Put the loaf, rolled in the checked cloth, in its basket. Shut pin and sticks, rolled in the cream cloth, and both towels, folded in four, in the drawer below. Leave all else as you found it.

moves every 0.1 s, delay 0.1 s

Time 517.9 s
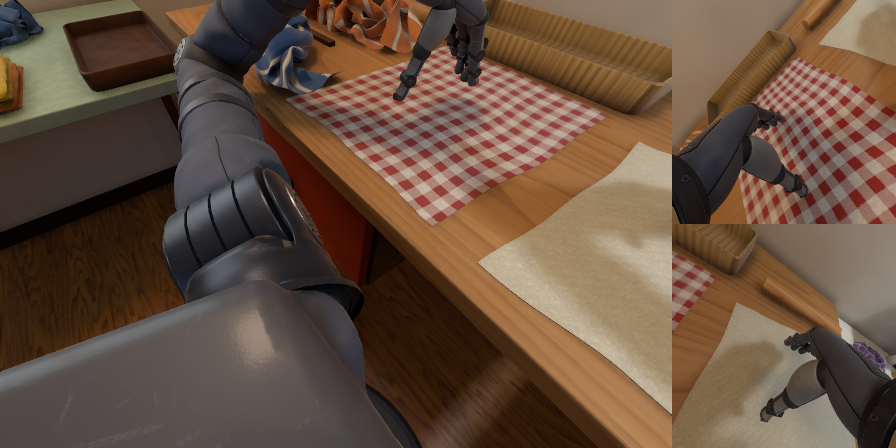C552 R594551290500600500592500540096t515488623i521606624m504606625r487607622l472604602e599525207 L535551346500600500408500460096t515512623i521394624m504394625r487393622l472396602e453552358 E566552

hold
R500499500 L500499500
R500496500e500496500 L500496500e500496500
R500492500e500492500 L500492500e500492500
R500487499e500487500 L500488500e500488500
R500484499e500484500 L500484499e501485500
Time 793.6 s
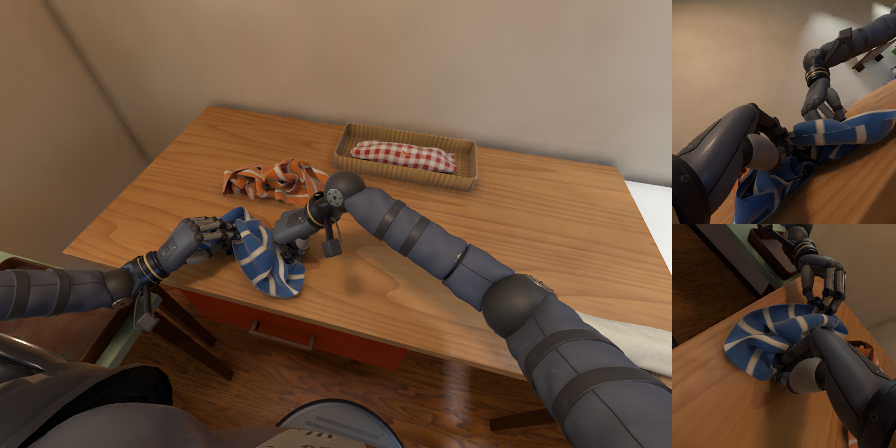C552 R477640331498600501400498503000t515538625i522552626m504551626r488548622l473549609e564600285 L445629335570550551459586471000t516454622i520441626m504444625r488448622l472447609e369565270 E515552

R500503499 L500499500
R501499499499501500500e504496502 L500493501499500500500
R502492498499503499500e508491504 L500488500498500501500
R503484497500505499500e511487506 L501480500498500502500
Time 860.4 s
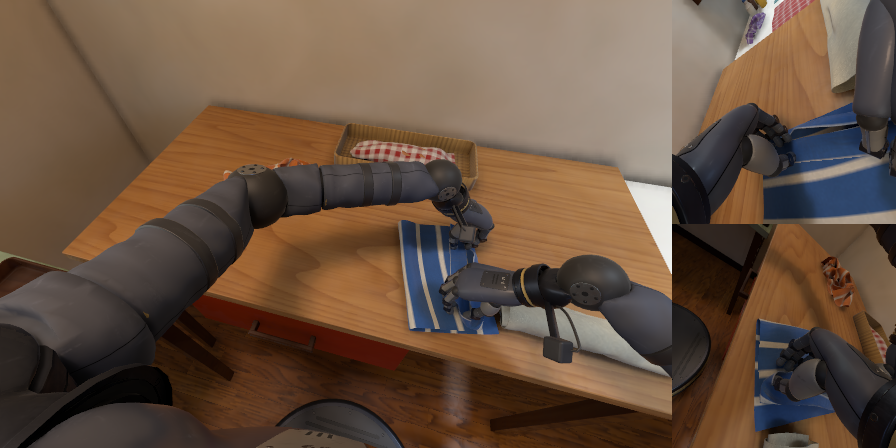C552 R561639299500600500413500549015t515532624i521562626m504562625r487563621l473565609e630589226 L572639338500600500401500487015t515468625i521438625m504438625r488437621l472435609e470581320 E515552

R517498496 L514498496500496500500
R516497497 L513497496501496500500
R513496497 L511496496500496500500
R510493498 L509495498500496500500
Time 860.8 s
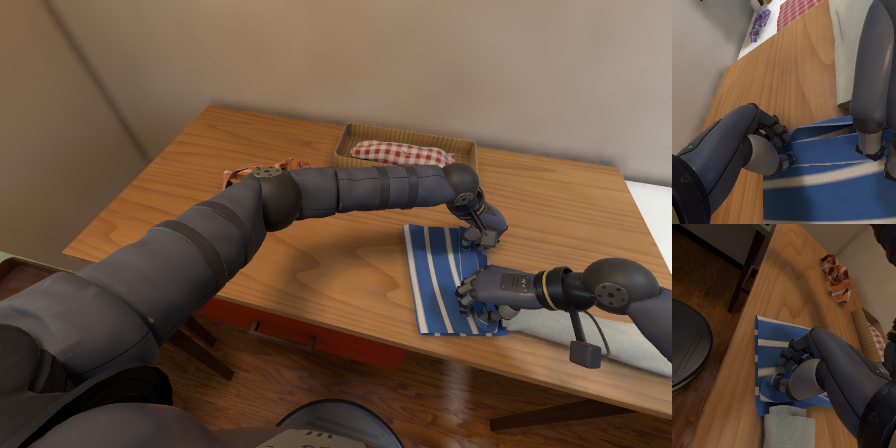C552 R568638297500600500413500549015t515532624i521562626m504562625r487563621l473565609e632585222 L578638336500600500402500481015t515468625i521438625m504438625r488437621l472435609e476581319 E515552

R506489498 L508492498500496499500
R505485498 L506489498500496499500
R505483499 L504486497500497500500
R504482499 L503485498500497500500
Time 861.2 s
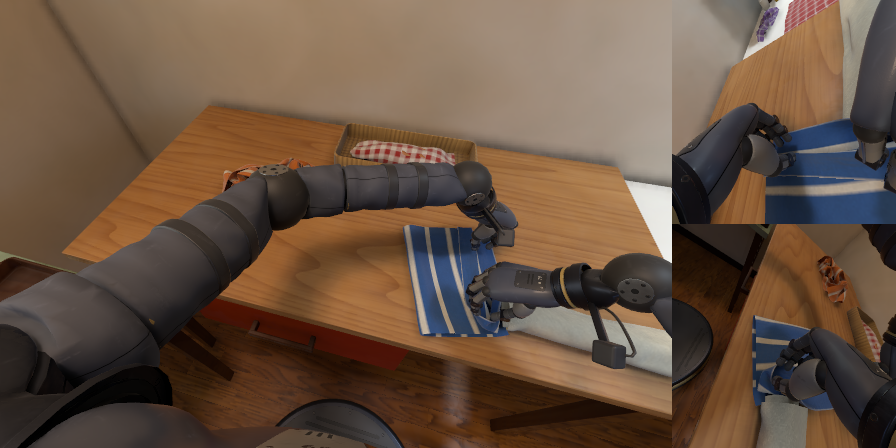C552 R571633296500600500413500549015t515532624i521562626m504562625r487563621l473565609e633581219 L581634335500600500403500475015t515468625i521438625m504438625r488437621l472435609e478579318 E515552

R504483499 L501485498500497500500
R504484499 L498486498500498500500e498489505
R505485499 L496486499
R504485498 L494486499500499500500
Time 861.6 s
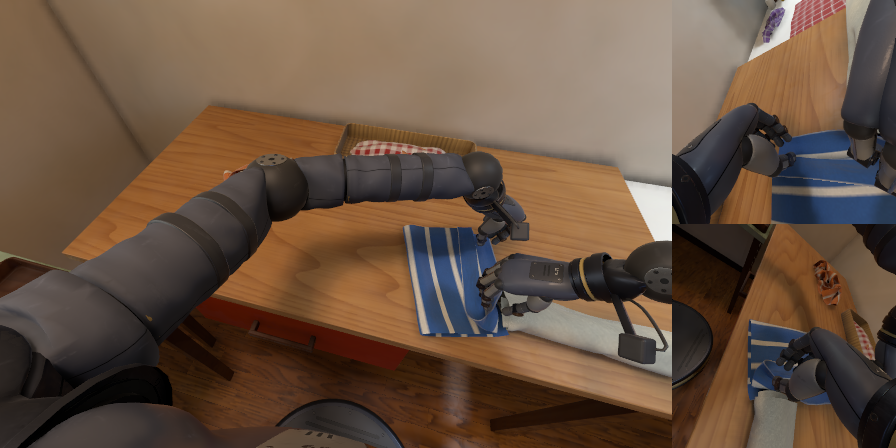C552 R573625296500600500413500549015t515532624i521562626m504562625r487563621l473565609e635578219 L581628334500600500404500472015t515468625i521438625m504438625r488437621l472435609e478576319 E515552

R504486499 L492486499500498500500
R503487499 L491486499
R502490499 L492489499500499500500
R501493499 L494493499
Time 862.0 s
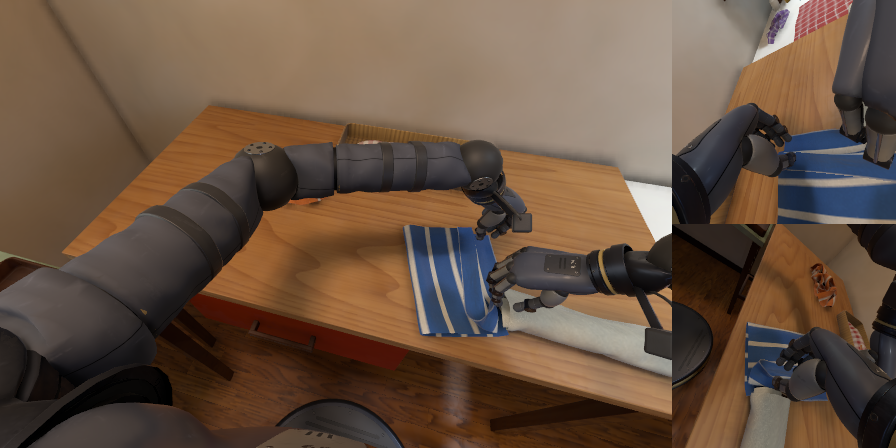C552 R574620295500600500413500549015t515532624i521562626m504562625r487563621l473565609e635575218 L578622334500600500405500470015t515468625i521438625m504438625r488437621l472435609e475573321 E515552

R501497500 L497496500
hold
hold
hold
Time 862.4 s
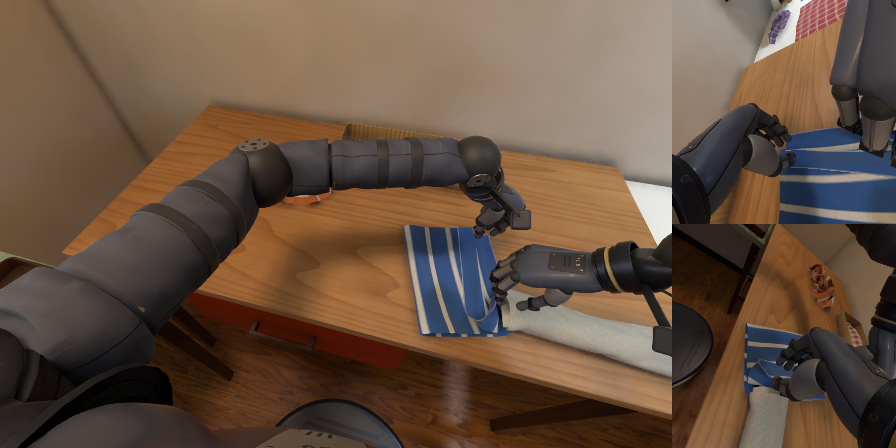C552 R575619295500600500413500549015t515532624i521562626m504562625r487563621l473565609e636574217 L577621334500600500405500470015t515468625i521438625m504438625r488437621l472435609e473572322 E515552

R502498499500501500500t500499500i500501500r500501500l500501500 L496500498500501500500t500502500i500498500m500498500r500498500l500498500
R505495499500502500500t500498500i500502500m500502500r500502500l500502500 L492500496500503500500t500504500i500496500m500496500r500496500l500496500
R508493498500502500500 L487502494500505500500t500506500i500494500m500494500r500495500l500495500
R510491497500503500500t500497500i500502500m500503500r500502500l500502500 L483503492500507500500t500503500i500497500m500497500r500497500l500497500
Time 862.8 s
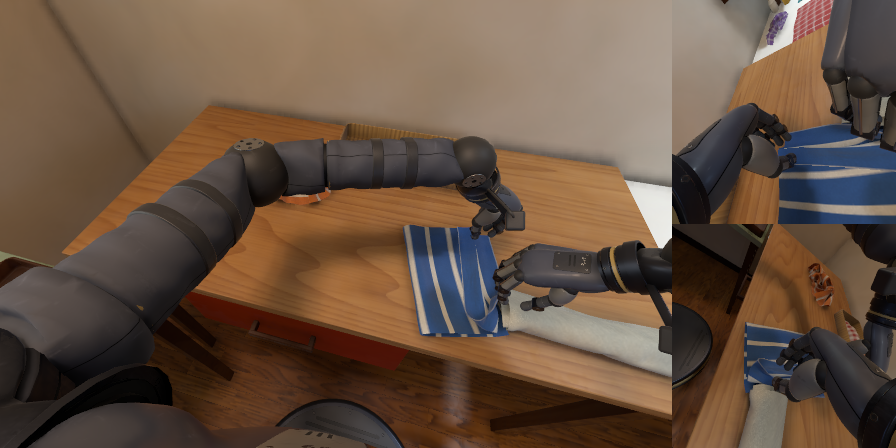C552 R576617295500600499414500550018t515530624i521564626m504563625r487564622l473566609e636573217 L575621333500600500404500473021t515471625i521435625m504435625r488434621l472432609e471572323 E515552

R513491497500504499500 L481505491500508501500t500507500i500493500m500493500r500493500l500493500
R514491497500504500500t500497500i500503500m500502500r500503500l499503500 L481506490500509501500t500503500i500497500m500497500r500497500l500497500
R515492497501504500500 L481507489499509500500t500509500i500491500m500491500r500491500l500491500
R515492497501504500500t500497500i500504500m500503500r500504500l500504500 L482508488499509500500t500503500i500497500m500497500r500497500l500497500
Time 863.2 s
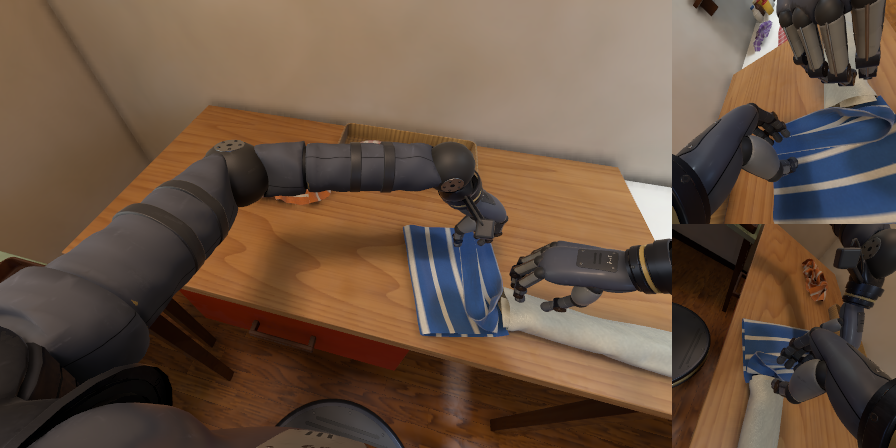C552 R582614294500600500417500555023t515527624i521566626m504566626r487567622l473569609e637568212 L567623329500600500401500484033t515477625i521429625m504429625r487429622l472427609e464574324 E515552

R515493497500504500500m500503500 L482510486500508500500t500509500i500492500m500492500r500492500l500492500
R516494498500505500500t500497500i500503500m500504500r500503500l500503500 L481512484500507500500t500503500i500498500m500498500r500498500l500498500
R516495498500505500500t501496500i500503500m500503500r500503500l500503500 L483515485500507499500t500509500i500492500m500492500r500492500l500492500
R515495499500505499500i500503500m500503500r500503500l500503500 L487518488500507499500t500503500i500497500m500498500r500497500l500498500
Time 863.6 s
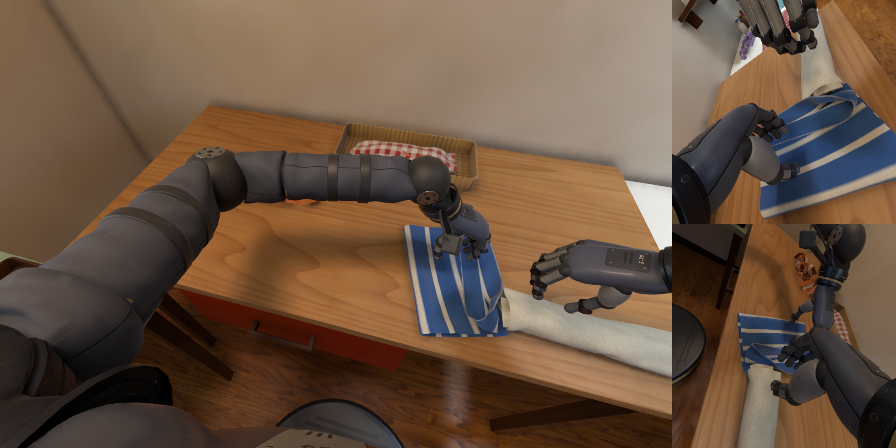C552 R588611293500600500420500561030t514524624i521570626m504570626r487571622l473572609e637562207 L559628323500600500400500496047t515484625i521422625m504422625r487422622l472420609e456577325 E515552

R513495500500505500500t500496500i500503500m500503500r500503500l500503500 L492520493500505500500t500506500i500494500m500495500r500494500l500495500e494507498
R511496501500505500500t500497500i500503500m500503500r500503500l500503500 L497519497i500497500m500497500r500497500
R509497501499504500500 L500517500499501500500
R505498501499503500500 L500513500
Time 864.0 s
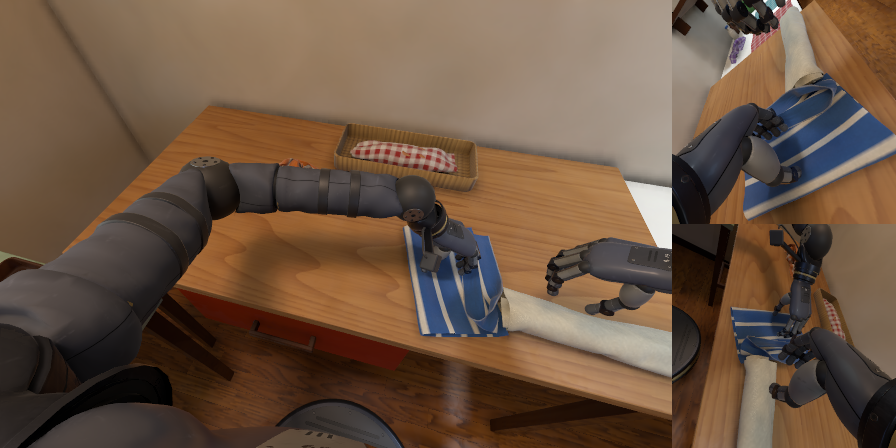C552 R594609293500600500425500566038t515520624i521574626m504574626r487574622l473576609e637558204 L556636320501600500400501502059t515490625i521416625m504416625r487416622l472413609e452581324 E515552

R502498501 L500506501500500500500
L500502500
hold
hold
hold
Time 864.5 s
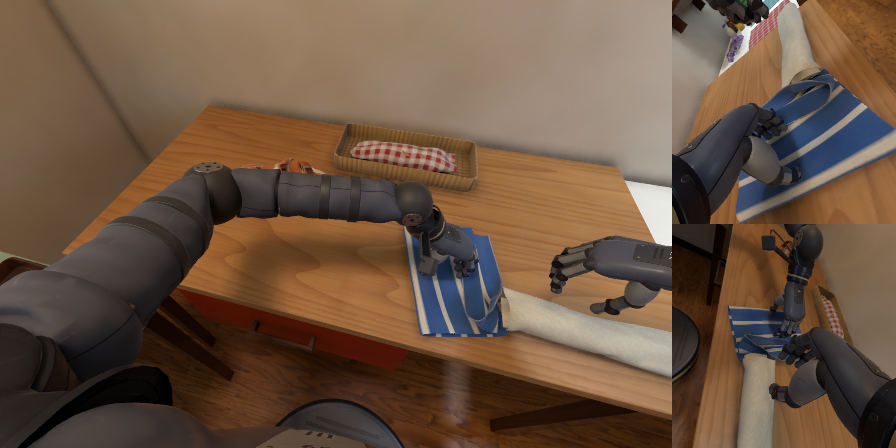C552 R595608293500600500426500568039t515520624i521574626m504574626r487575622l473577609e637558203 L556639321501600500400501502060t515491625i521416625m504416625r487415622l472413609e453583323 E515552

L500501500
hold
R500500500
L500501500
hold
